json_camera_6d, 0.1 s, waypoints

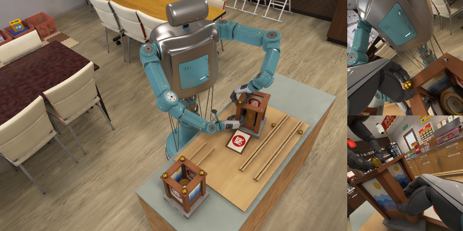R 380 10 1552, 48 -40 78, 87 30 -38, 18, tips 15 30 124, 20 62 125, 4 64 125. L 372 -79 1467, 9 68 72, 91 23 -33, 29, tips 16 -25 124, 24 -69 125, 7 -70 125. Base. Camera 2101, -10 -68 -73
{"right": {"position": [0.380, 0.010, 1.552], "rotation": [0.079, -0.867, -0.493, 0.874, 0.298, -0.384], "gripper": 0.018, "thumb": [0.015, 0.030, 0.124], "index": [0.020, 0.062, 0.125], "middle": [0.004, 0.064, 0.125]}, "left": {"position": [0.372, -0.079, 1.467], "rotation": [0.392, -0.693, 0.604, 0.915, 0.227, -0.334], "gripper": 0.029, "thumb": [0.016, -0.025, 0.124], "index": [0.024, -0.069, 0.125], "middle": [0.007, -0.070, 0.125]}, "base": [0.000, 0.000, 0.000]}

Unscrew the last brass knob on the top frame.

{"right": {"position": [0.379, 0.010, 1.552], "rotation": [0.078, -0.867, -0.493, 0.874, 0.298, -0.384], "gripper": 0.003, "thumb": [0.018, 0.049, 0.118], "index": [0.020, 0.050, 0.121], "middle": [0.005, 0.055, 0.121]}, "left": {"position": [0.372, -0.079, 1.467], "rotation": [0.776, -0.508, 0.374, 0.623, 0.526, -0.578], "gripper": 0.032, "thumb": [0.016, -0.024, 0.124], "index": [0.024, -0.069, 0.125], "middle": [0.007, -0.069, 0.125]}, "base": [0.000, 0.000, 0.000]}
